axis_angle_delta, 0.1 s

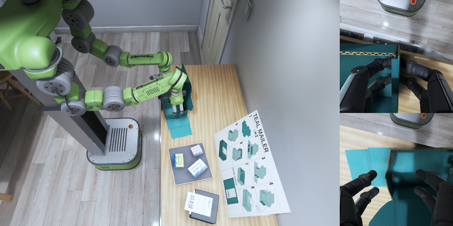R 539 -115 959, 0 6 -100, -23 97 6, 70, tips 19 -43 146, 18 43 147, -18 43 147, -18 -43 147. L 484 78 872, 1 -4 -100, -20 98 -4, 3, tips 19 10 143, 18 -10 143, -18 -9 143, -18 10 143. Base. Camera 495 -696 1867, 1 51 -86, 100 -3 -1

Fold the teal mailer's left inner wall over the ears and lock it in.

right position: -2.0 -2.7 -0.5; rotation: 0.09 0.26 -0.96 5.7; gripper: 7.0; thumb: 0.0 -0.1 0.0; index: 0.0 0.0 0.0; middle: 0.0 0.0 0.0; ring: 0.0 0.0 -0.1
left position: 1.1 0.9 -0.1; rotation: 0.00 0.01 -1.00 6.0; gripper: 0.0; thumb: 0.0 -1.7 -0.9; index: -0.1 2.6 -1.5; middle: -0.1 2.5 -1.3; ring: -0.1 -2.7 -1.6
base: 0.0 0.0 0.0
